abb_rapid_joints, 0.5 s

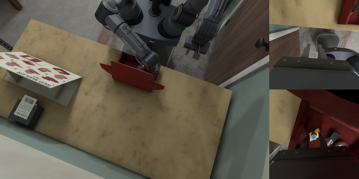R joints -21 61 40 65 -48 83 32, 478 122 22, 0 0 -100, 52 -86 0, 31. L joints 9 -9 8 106 -19 83 1, 320 301 151, 0 0 -100, 0 -100 0, 28. Torso joints 343. Base. Camera 836 177 1049, -24 -9 -97, -36 93 1
T_ROB_R: MoveAbsJ [-21.1,61.4,39.6,65.2,-47.8,83.1,32.3], vmax, fine, tool0;
T_ROB_R: g_MoveTo 30.9;
T_ROB_L: MoveAbsJ [9.1,-9.1,8.4,105.7,-18.9,83.1,1.2], vmax, fine, tool0;
T_ROB_L: g_MoveTo 27.7;
Set_torso [343.0];
Set_base [0.0,0.0,0.0];

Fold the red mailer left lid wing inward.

T_ROB_R: MoveAbsJ [-24.4,57.2,41.8,58.2,-45.2,93.0,30.1], vmax, fine, tool0;
T_ROB_L: MoveAbsJ [9.1,-9.1,8.5,105.5,-18.9,83.3,1.2], vmax, fine, tool0;
Set_torso [342.1];
